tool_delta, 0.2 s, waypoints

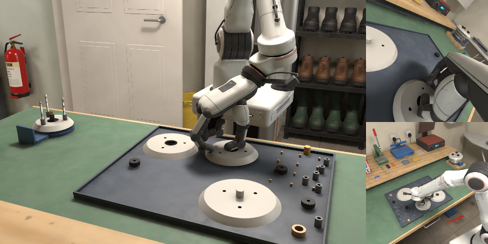R 85 418 860, -7 100 -2, -96 -7 -26, 13, tips 24 41 154, 25 89 155, 9 63 93, -14 59 83, -31 59 76. Base. Camera 1263, 0 36 93, 100 0 0

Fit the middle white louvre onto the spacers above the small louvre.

R500501498498500500496t500504499i500498500m500500501r500500500l501499500
